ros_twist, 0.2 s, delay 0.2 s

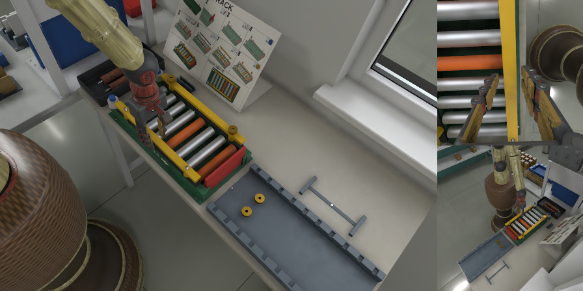R 424 -185 893, -1 -1 -100, -98 18 0, 42. Camera 58 -618 1694, 48 27 -84, 57 -82 6

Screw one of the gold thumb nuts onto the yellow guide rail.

twist: {linear: {x: 0.001, y: -0.006, z: 0.086}, angular: {x: 0.00, y: 0.00, z: 0.00}}
gripper: {position: 0.042}
